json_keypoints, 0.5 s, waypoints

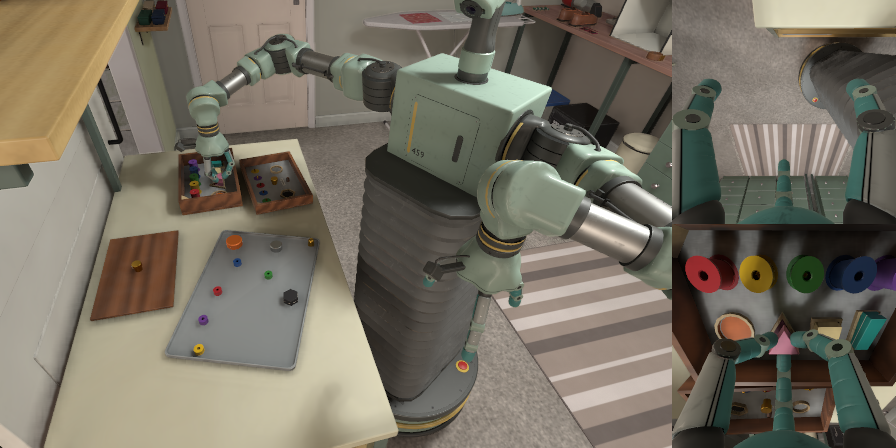R 340 -600 47, 0 0 -100, -84 -54 0, 17, tips 0 -17 146, 15 8 146, -15 8 146. L 363 268 240, 0 0 -100, 0 -100 0, 142, tips 0 82 147, 71 -41 147, -71 -41 147. Base. Camera 802 389 764, -53 -53 -66, -72 69 3
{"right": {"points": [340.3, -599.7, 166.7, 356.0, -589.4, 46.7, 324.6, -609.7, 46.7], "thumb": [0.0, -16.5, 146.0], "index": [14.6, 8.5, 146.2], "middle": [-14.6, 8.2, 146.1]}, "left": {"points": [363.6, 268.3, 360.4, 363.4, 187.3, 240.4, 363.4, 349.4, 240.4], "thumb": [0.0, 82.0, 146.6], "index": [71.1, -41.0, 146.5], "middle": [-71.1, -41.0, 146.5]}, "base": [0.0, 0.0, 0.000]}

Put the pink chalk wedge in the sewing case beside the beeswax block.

{"right": {"points": [340.7, -597.6, 167.0, 350.2, -591.7, 47.0, 331.7, -603.7, 47.0], "thumb": [0.0, -8.5, 142.6], "index": [5.6, 2.5, 141.4], "middle": [-6.4, 3.4, 142.1]}, "left": {"points": [363.5, 268.9, 360.3, 363.4, 187.8, 240.4, 363.4, 349.9, 240.3]}, "base": [0.7, 0.1, 0.001]}
